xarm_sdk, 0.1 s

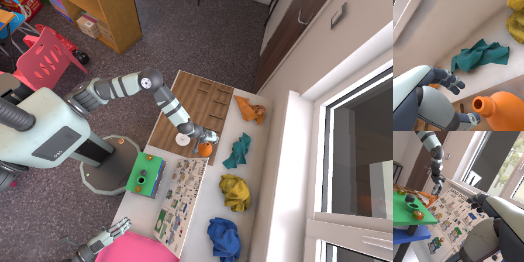R 481 -98 987, -14 64 -75, 49 71 51, 81, tips 13 -31 89, 17 110 89, 3 111 91, -10 111 88. L 580 450 904, 1 1 -100, -71 -71 -1, 43, tips 13 -12 104, 20 -67 105, 5 -67 105, -8 -34 56. Base. Camera 625 131 1829, -14 33 -93, 79 60 10
right.set_servo_cartesian([480.5, -98.4, 986.7, 145.8, -24.6, 161.0])
right.set_gripper_position(850)
right.move_thumb(12.6, -31.3, 89.1)
right.move_index(17.5, 109.7, 89.5)
right.move_middle(3.0, 110.9, 90.8)
right.move_ring(-10.4, 111.2, 87.6)
left.set_servo_cartesian([579.9, 450.4, 904.2, -179.3, 0.2, -45.1])
left.set_gripper_position(449)
left.move_thumb(13.0, -11.6, 104.2)
left.move_index(19.9, -66.5, 105.3)
left.move_middle(5.3, -67.0, 104.9)
left.move_ring(-8.1, -33.9, 55.6)
base.move(0.0, 0.0, 0.0)

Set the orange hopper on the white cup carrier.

right.set_servo_cartesian([480.8, -98.3, 986.6, 145.7, -24.7, 161.1])
right.move_thumb(12.6, -31.5, 88.2)
right.move_index(17.4, 109.8, 89.4)
right.move_ring(-10.5, 111.2, 87.8)
left.set_servo_cartesian([579.2, 447.8, 890.9, -179.5, 0.0, -45.1])
left.move_thumb(12.7, -11.5, 104.1)
left.move_index(20.1, -67.0, 104.6)
left.move_middle(5.6, -67.1, 104.9)
left.move_ring(-8.1, -33.9, 55.7)
